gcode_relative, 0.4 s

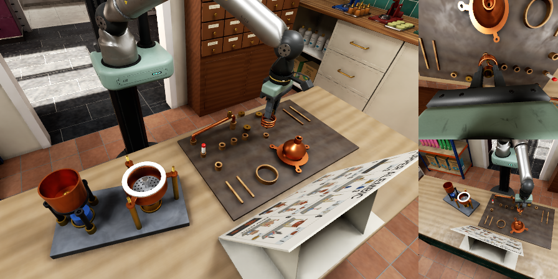R 630 330 124, 0 0 -100, 26 -97 0, 22. Base. Camera 1053 -181 588, -61 39 -69, 51 86 4

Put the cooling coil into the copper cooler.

G91 G1 X2.2 Y-77.6 Z43.7 A-0.4 B-0.3 C-2.1 S0.0
